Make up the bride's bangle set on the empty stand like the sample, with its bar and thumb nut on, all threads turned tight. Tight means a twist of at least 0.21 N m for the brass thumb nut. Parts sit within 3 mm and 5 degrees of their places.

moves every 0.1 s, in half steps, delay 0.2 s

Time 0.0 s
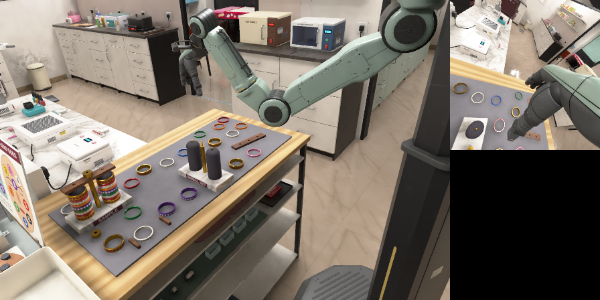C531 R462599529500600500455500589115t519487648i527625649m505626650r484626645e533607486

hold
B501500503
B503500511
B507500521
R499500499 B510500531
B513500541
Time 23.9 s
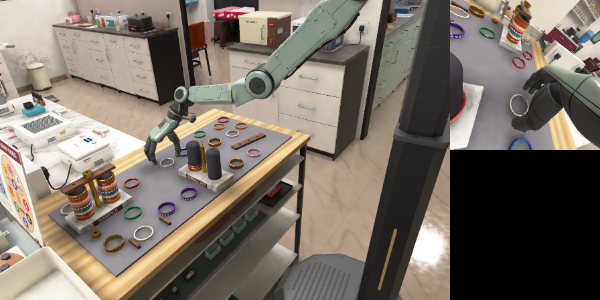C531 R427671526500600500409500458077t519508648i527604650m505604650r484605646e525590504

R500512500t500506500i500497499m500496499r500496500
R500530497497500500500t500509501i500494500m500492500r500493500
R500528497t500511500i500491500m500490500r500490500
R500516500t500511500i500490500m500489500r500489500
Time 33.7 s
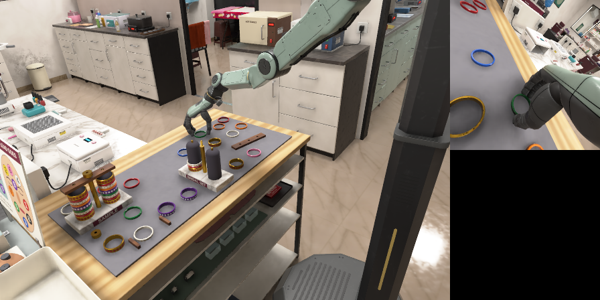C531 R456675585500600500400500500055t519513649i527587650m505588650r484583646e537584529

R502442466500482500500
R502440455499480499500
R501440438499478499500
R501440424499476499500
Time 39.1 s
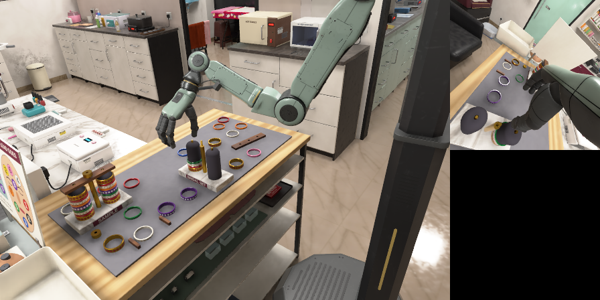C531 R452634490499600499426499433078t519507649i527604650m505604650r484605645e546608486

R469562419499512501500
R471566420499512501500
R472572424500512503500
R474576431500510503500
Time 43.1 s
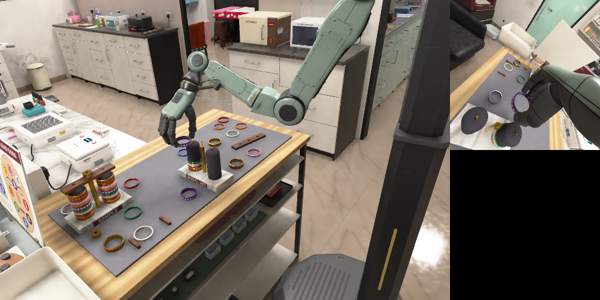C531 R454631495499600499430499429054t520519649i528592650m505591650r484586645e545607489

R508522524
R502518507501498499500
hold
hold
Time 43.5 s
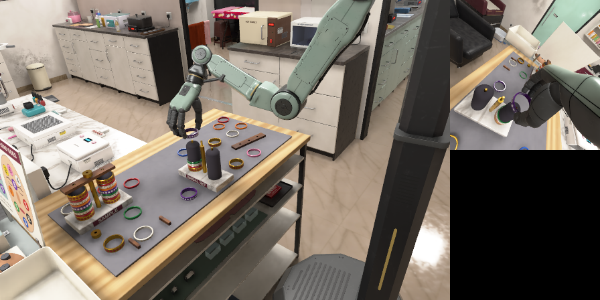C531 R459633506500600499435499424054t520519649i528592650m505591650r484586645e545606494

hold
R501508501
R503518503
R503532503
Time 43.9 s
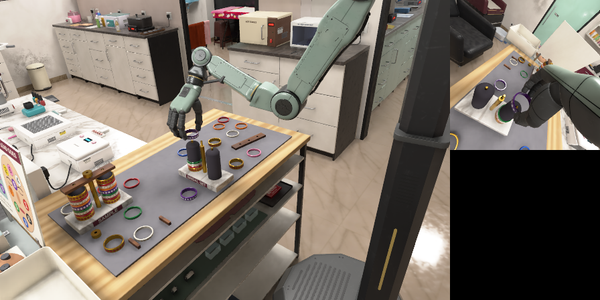C531 R458633506500600500435500424054t520519649i528592650m505591650r484586645e545606494

R501544501
R500550500
R500552500500500500500
R500562500
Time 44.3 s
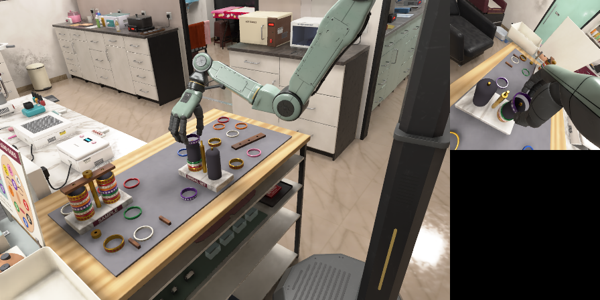C531 R459640507500600499435500424054t520519649i528592650m505591650r484586645e546607493

R500566500
R501554499
R500534500
R500514500
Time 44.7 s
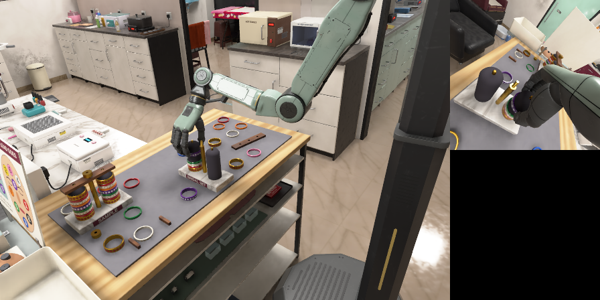C531 R459653507501600499436500424054t520519649i528592650m505591650r484586645e548608492

R500502500
hold
hold
Rt500503500i500498500m500499500
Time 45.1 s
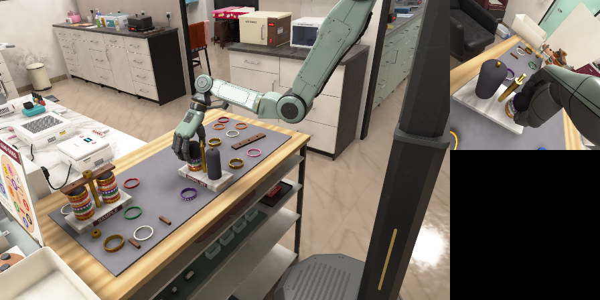C531 R459658507500600499435500424054t520519649i528592650m505591650r484586645e549608492

R500498500t499500500i500499500m500499500
Rt500499500i500501500m500501500r500501500
R500496500
R500494500t500499500i500502500m500502500r500502500
R500490500t500499500m500502500r500502500
R500472500t500495500i500505500m500505500r500506500
R500450500t500493500i500508500m500508500r500512500
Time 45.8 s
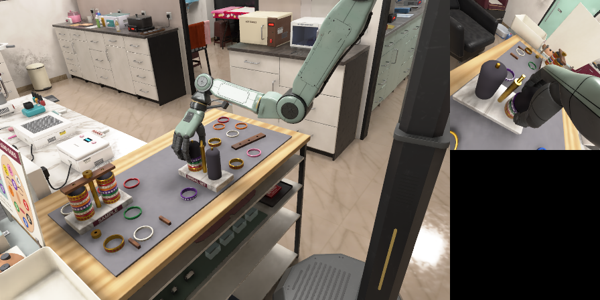C531 R459657507500600499435500424057t519517649i528593650m505592650r484587645e549608492

R500428503500506500500t500492500i500509500m500510500r500515500
R502416507499512499500r500512500
R505422521499516499500
R508438538500520500500
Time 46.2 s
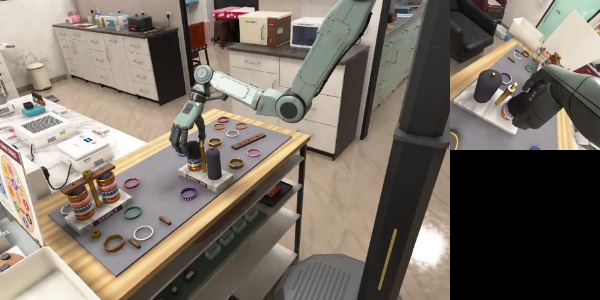C531 R459647507500600500434500425071t519511649i528601650m505600650r484599645e548608492

R513460562500522500500
R518476580499524499500
R520494593500524500500
R521508600501522499500
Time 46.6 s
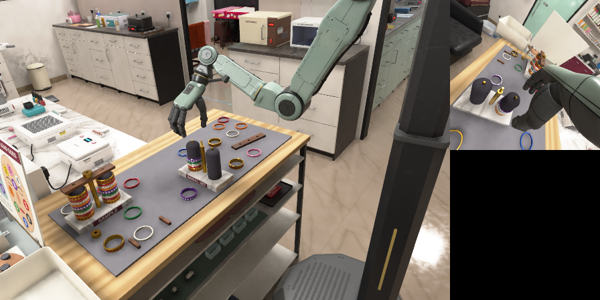C531 R461633515500600499424499435077t519508649i528604650m505604650r484605645e548607496

R521520603501522499500
R520524598500522500500
R521530597501522501500
R521534597503524500500
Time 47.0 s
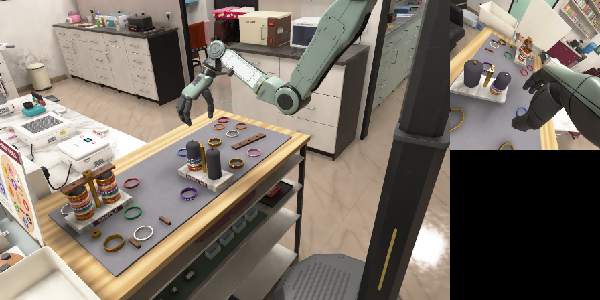C531 R465634537500600499414500450077t519508649i528604650m505604650r484605645e549605503

R521536597503524500500
R520538596503522500500
R520542596503522500500
R518542594503524500500
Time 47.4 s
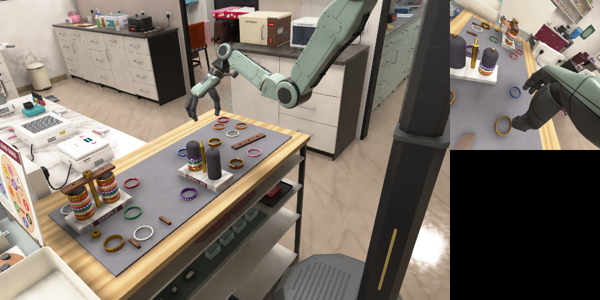C531 R470641558500600499406499466077t519508649i528604650m505604650r484605645e551603511

R520544593501524501500
R518546591501522501500
R518550589503522500500
R518556586503522500500
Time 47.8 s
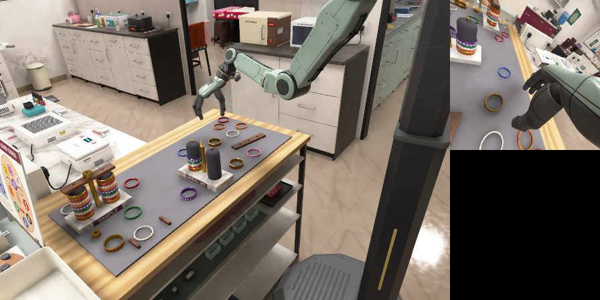C531 R474650579500600498401500483077t519508649i528604650m505604650r484605645e552599520

R515560572503522500500
R510560556503522500500
R505552535504518501500
R502536516504512501500
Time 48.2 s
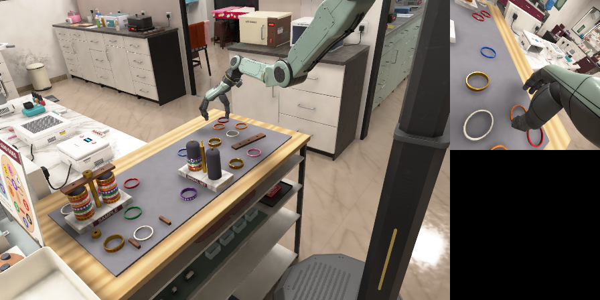C531 R478663598500600498400500499077t519508649i528604650m505604650r484605645e551591530

R500520503
hold
hold
R499500499500500500500
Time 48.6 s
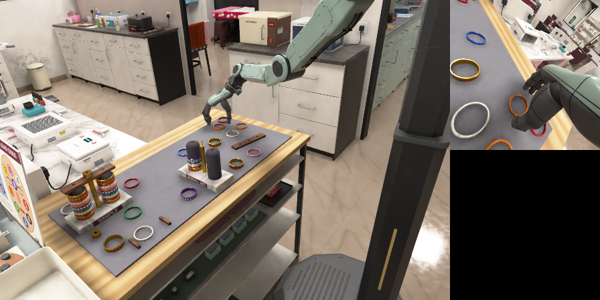C531 R479671603500600500400500509077t519508649i528604650m505604650r484605645e551588534

R499502499t500501500m500499500r500499500
R499516499t500504500i499497500m500495500r500495500
R496532499t500508500i499493500m500492500r500492500
R496530499t500510500i500490500m500489500r500489500
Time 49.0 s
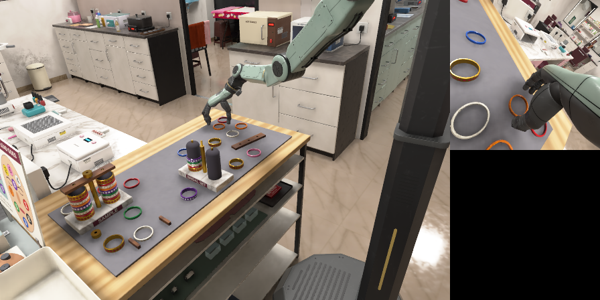C531 R479671602499600500400499509077t519508649i528604650m505604650r484605645e550588534

R499514499t500510500i500490500m500489500r500489500
R501510499t500510500i500489500m500490500r500490500
Rt500510499i500489499m500495500r500495500
R501512499t500510499i500494499m500497500r500497500
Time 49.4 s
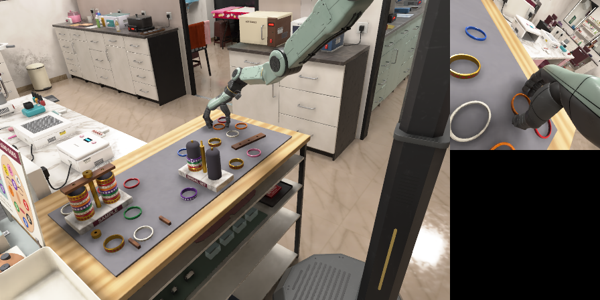C531 R479675602499600500400500509063t520513649i527597651m505593650r484593645e548584536

Rt500500499i500498500m500499500r500498500
R500514497t500503500i500499500m500498500r500496500
hold
R503510497t499505500i500498500m500497500r500496500
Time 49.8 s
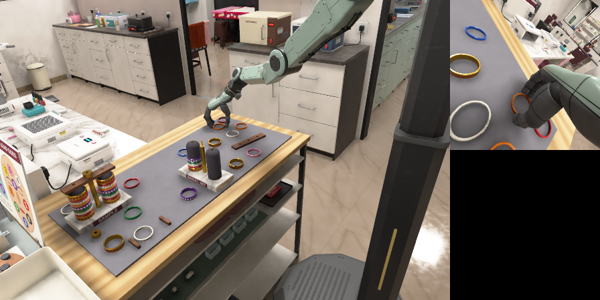C531 R479675603500600500400500509055t520515649i527591650m505588650r484587645e548584537

R503506497
R503502497
R503494497
R501474496500494500500t500505500r500499500
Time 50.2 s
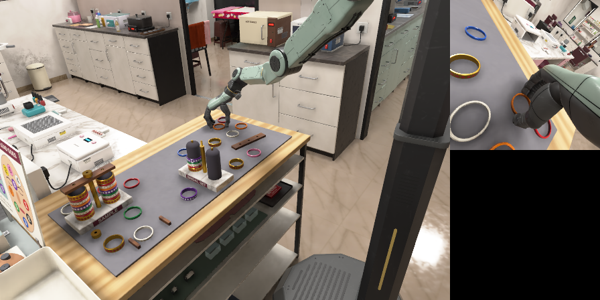C531 R478675603499600500400499509055t520515649i527590650m505587650r484583645e548585536

R500450494500488500500
R497438480500484500500m501497499
R493436461500482500500
R487436444499480499500
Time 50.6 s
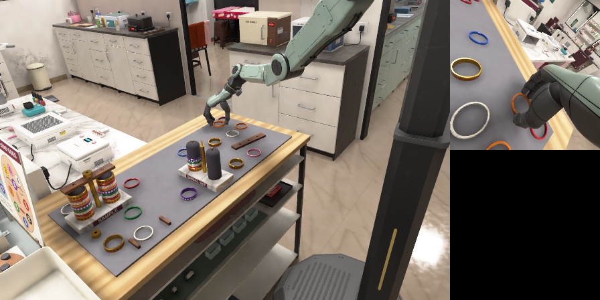C531 R479670602499600500400499505054t519515649i527589650m505587650r484582645e550587534

R482440425499476499500
R482444411499474499500
R480450402499474499500
R477454399497474500500
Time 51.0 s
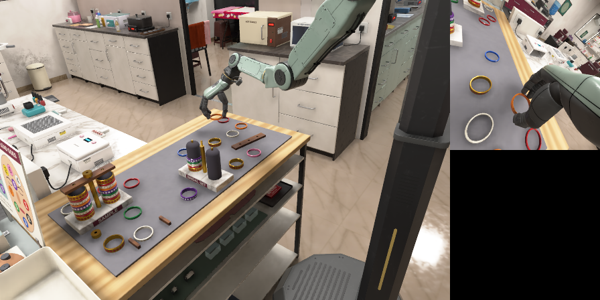C531 R476656590499600501401499489054t520515649i528589650m505587650r484581645e552595526

R479460397497474500500
R477462396497474500500
R477464396497474500500
R477466396499474499500
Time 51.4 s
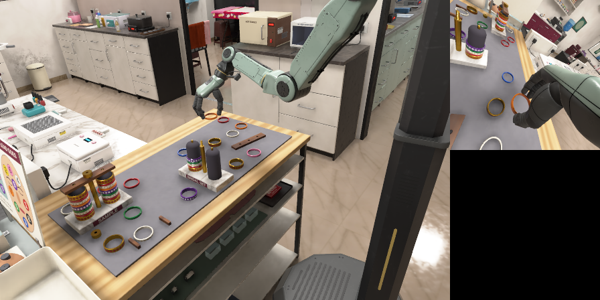C531 R472646569499600501404500470054t520515649i528589650m505587650r484581645e552601515

R477466396499474499500
R476464395497474500500
R477464393497474500500
R479468394499474499500
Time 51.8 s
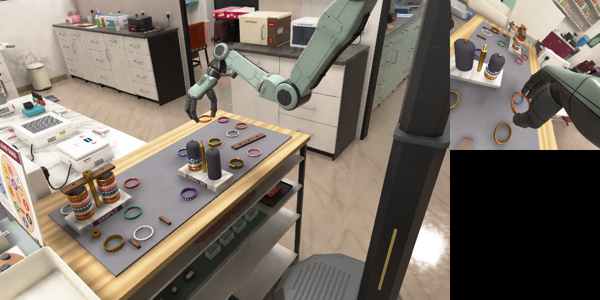C531 R467638546500600501412500452054t520515649i528589650m505587650r484581645e550604507

R479472394499476499500
R476478395497476500500
R478494402497474500500
R482512420497476500500
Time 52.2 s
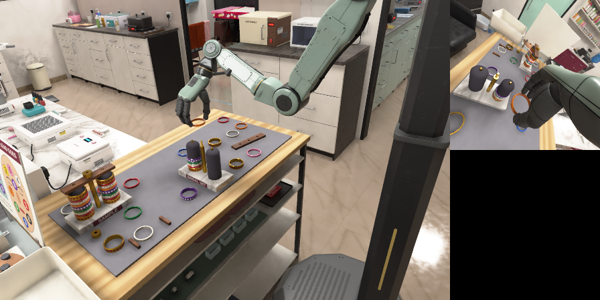C531 R462631523500600501423500437054t520515649i528589650m505587650r484581645e547605499

R492524454497484500500
R498524482497490500500
R498514496t501505500m500497499
hold
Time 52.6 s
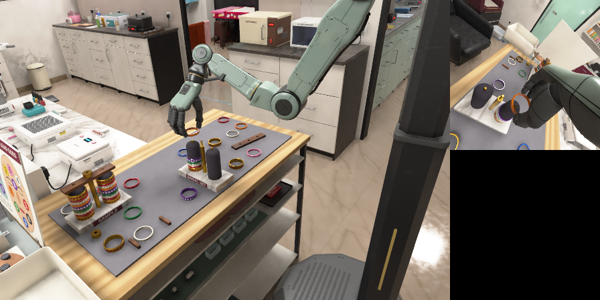C531 R458632506500600500434500425054t520515649i528589650m505587650r484581645e545606494

R500500500
hold
R500502500501500501500
R500508500503500503500
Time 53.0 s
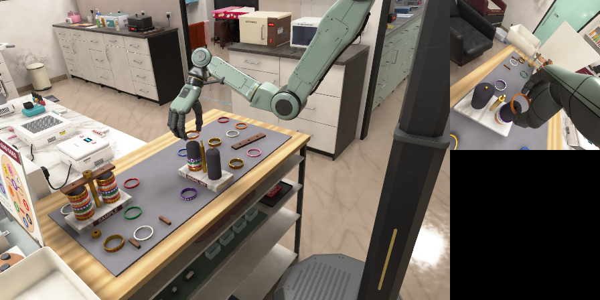C531 R458634506500600499436499423053t520516649i528589650m505587650r484581645e545606494

R500518500503500503500
R500532500
R499542501
R500546500
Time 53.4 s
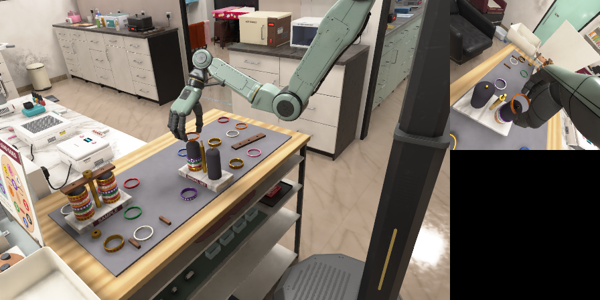C531 R458636506499600501436500424053t520516649i528589650m505587650r484581645e546607493

R500548500
R500554500
R500552500
R500540500
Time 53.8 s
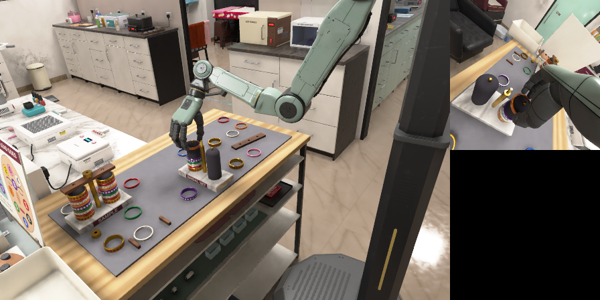C531 R458646506499600501436500424053t520515649i528589650m505587650r484581645e548608492

R500524500
R501510501
hold
R501502499
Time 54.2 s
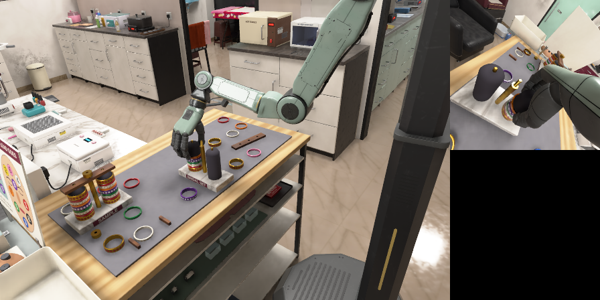C531 R458655506499600501436500423053t521515649i528589650m505587650r484581645e549608491

hold
Rt500503500i500499500m500498500
R500500500t500501500i500499500m500499500
Rt500499500i500501500m500501500r500501500
R500498500
R500496500t500499500i500502500m500501500r500502500
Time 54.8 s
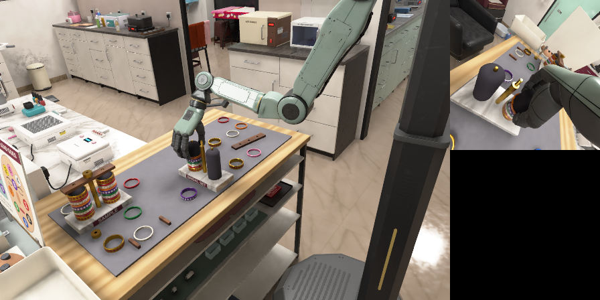C531 R458655506498600501436500423054t520515649i528589650m505587650r484581645e549608491

R500494500t500499500i500502500m500502500r500502500
R500486500t500496500i500504500m500504500r500505500
R500470500t500494500i500509500m500510500r500511500
R497452500t499492500i500511500m500513500r500514500
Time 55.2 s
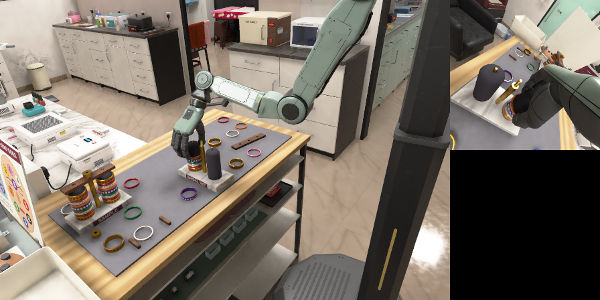C531 R458654506498600501436500423058t520514649i528591650m505589650r484584645e549608491

R496430499i500510500m500511500r500515500
R486418495t499498500i500505500r500512500
R469424487500500500500t500501500r500507500
R451440479t500502500
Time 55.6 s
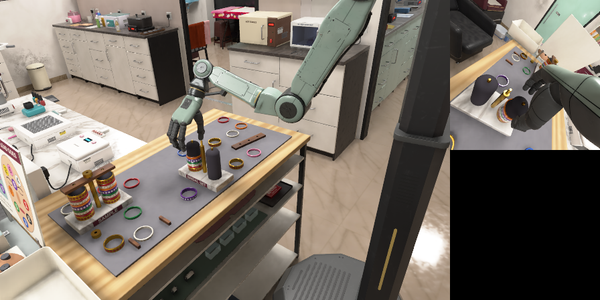C531 R457641506498600501436499424078t520506649i528603650m505603650r484600646e548608492

R438462475
R443482476
R459492483
R477496489
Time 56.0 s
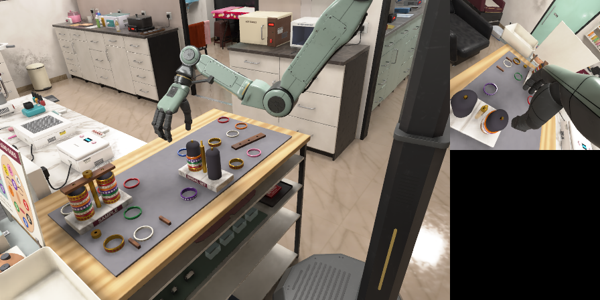C531 R446630501498600501436500424077t520508649i528604650m505604650r484605645e538603494

hold
R500500500
hold
hold
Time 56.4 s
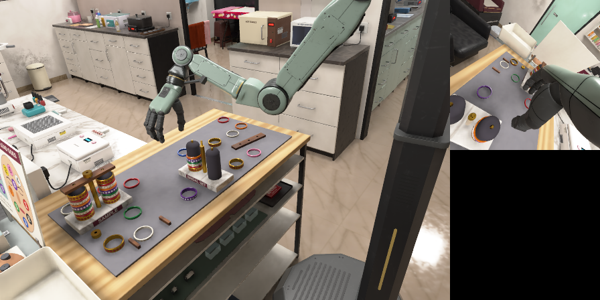C531 R442629499498600501436500424077t520508649i528604650m505604650r484605645e533600493

R500490500
R500478500
R500476500
R500480500
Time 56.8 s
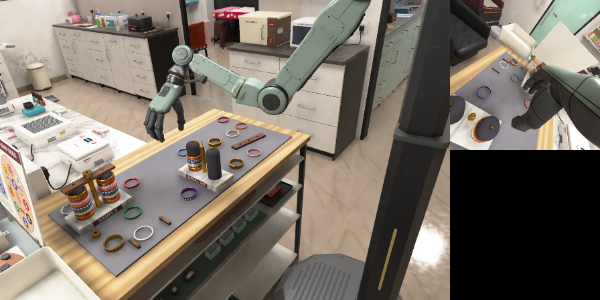C531 R442628499498600501436499424077t520508649i528604650m505604650r484605645e533600494

R500488500
hold
hold
hold
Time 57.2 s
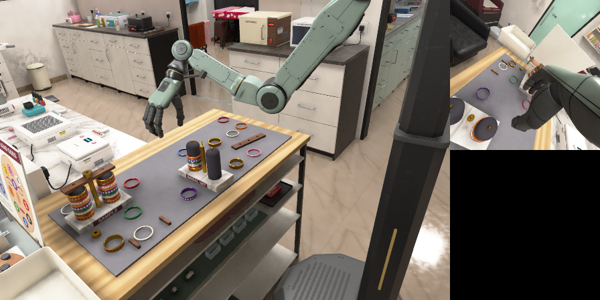C531 R442625499498600501436499424077t520508649i528604650m505604650r484605645e532599494

B500500503
B500500509
B500500517
B500500524
B500500530
R500500497 B500500535
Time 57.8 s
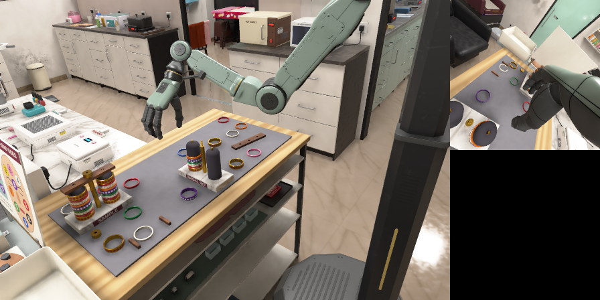C531 R441625495498600501438499422077t520508649i528604650m505604650r484605645e531599492

B500500540
B500500546
B500500551
B500500555
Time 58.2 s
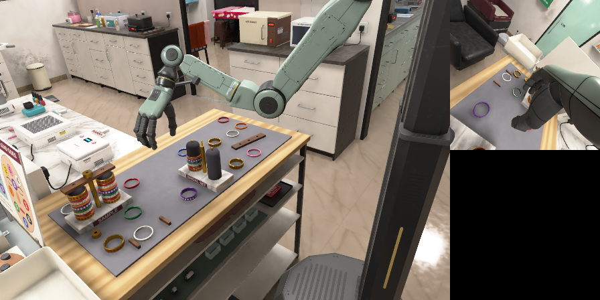C531 R438625478498600501446499416077t520508649i528604650m505604650r484605645e529599485

R500500497 B500500558
B500500562
B500500564
B500500566
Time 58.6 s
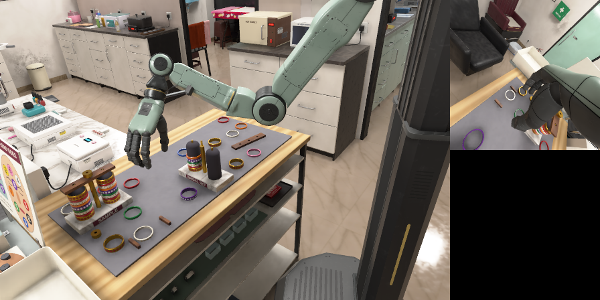C531 R438625450498600500461499408077t520508649i528604650m505604650r484605645e526599472

B500500567
B500500568
B500500568
B500500567
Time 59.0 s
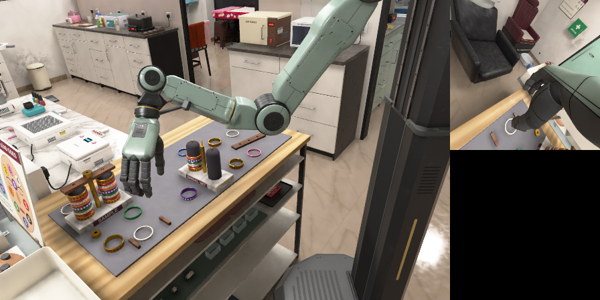C531 R443625417498600500480499402077t520508649i528604650m505604650r484605645e525599456

B500500565
B500500563
B500500561
B500500558
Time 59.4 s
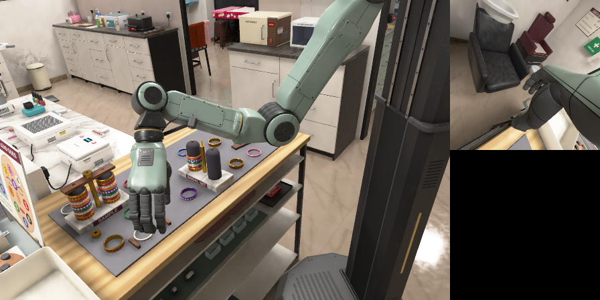C531 R456625385498600500501500400077t520508649i528604650m505604650r484605645e528599440

B500500554
B500500549
B500500544
R499500501 B500500539
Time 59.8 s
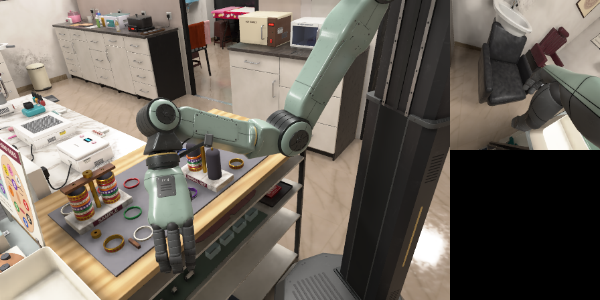C531 R472625360498600499519500402077t520508649i528604650m505604650r484605645e533599427

B500500534
B500500528
R499498501 B500500521
B500500514
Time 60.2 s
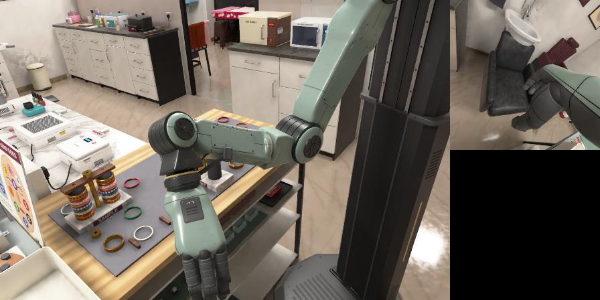C531 R485625345498600499531500405077t520508649i528604650m505604650r484605645e537599419

R497500503 B500500508
B504500503
B514500500
B528500499
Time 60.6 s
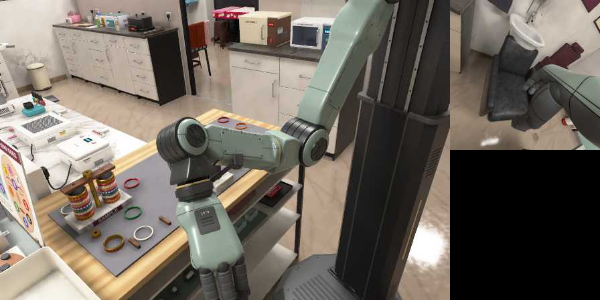C531 R491625340498600499535500406077t520508649i528604650m505604650r484605645e539599416

B538500499
B542500500
B537500500
B525500500
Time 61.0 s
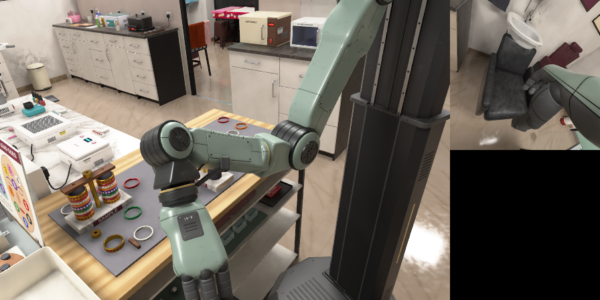C531 R482624335498600498535499406077t520508649i528604650m505604650r484605645e530599411

hold
B501500497
B499500492
B500500486
